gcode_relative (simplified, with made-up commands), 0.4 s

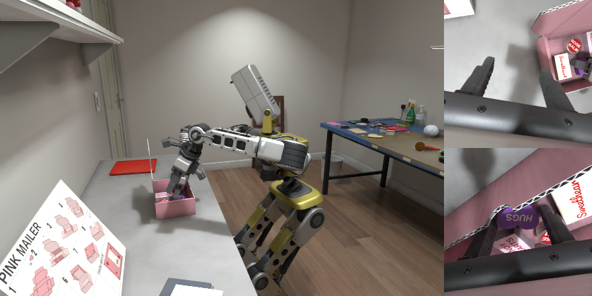R 479 -13 821, 23 -12 -97, 46 89 0, 64. L 539 203 979, 42 -26 -87, -52 -85 1, 66. Base. Camera 728 1129 1390, -36 -89 -29, -93 38 -2

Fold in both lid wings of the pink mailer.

T1 G91 G1 X1.6 Y-2.2 Z57.9 A0.1 B0.0 C0.5 S63.9
T2 G91 G1 X30.3 Y-64.5 Z33.1 A0.1 B0.2 C-1.5 S70.4
